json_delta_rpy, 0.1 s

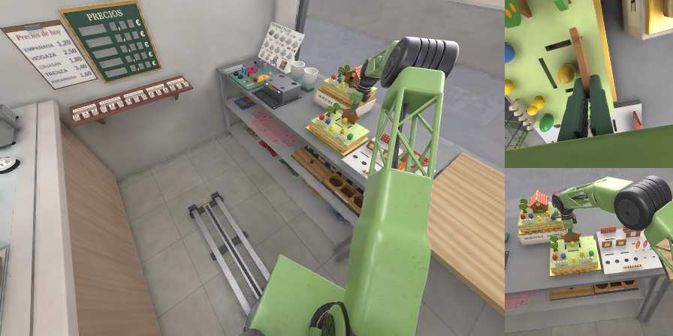R 1088 156 106, -1 0 -100, 89 -45 -1, 6. Camera 6 230 760, 54 29 -79, 47 -88 0

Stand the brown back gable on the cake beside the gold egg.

{"arm": {"position": {"x": -0.1, "y": -0.5, "z": 2.7}, "rotation": {"roll": 0.0, "pitch": 0.1, "yaw": 0.0}, "grip": 0.20}}
